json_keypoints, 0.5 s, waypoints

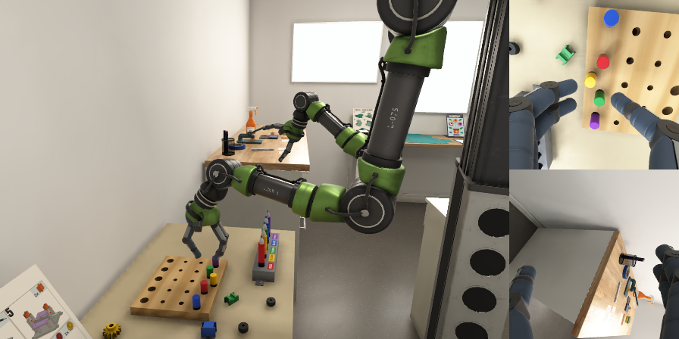R 569 -374 320, 80 -25 -54, 52 -16 84, 126, tips 0 -75 146, 12 74 147, -12 74 147. L 519 228 132, -7 -3 -100, 95 32 -7, 37, tips 0 27 145, 12 -26 147, -12 -27 146. Base. Camera 73 889 594, 40 -87 -28, -91 -42 0
{"right": {"points": [472.5, -343.9, 385.7, 530.7, -361.7, 259.1, 606.6, -385.6, 381.6], "thumb": [0.0, -74.9, 145.6], "index": [11.5, 73.7, 146.7], "middle": [-11.5, 73.7, 146.7]}, "left": {"points": [527.1, 231.4, 251.4, 545.6, 236.9, 129.6, 492.0, 219.1, 133.8], "thumb": [0.0, 27.2, 145.3], "index": [11.5, -26.3, 146.5], "middle": [-11.5, -26.6, 146.3]}, "base": [0.0, 0.0, 0.000]}

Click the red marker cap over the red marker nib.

{"right": {"points": [472.7, -344.0, 385.5, 530.9, -361.9, 258.9, 606.7, -385.8, 381.5], "index": [11.5, 73.6, 146.8], "middle": [-11.5, 73.6, 146.8]}, "left": {"points": [528.3, 256.3, 202.0, 548.5, 263.5, 80.5, 494.4, 245.2, 84.0], "thumb": [0.0, 27.3, 145.3], "index": [11.5, -26.2, 146.3], "middle": [-11.5, -26.2, 146.8]}}
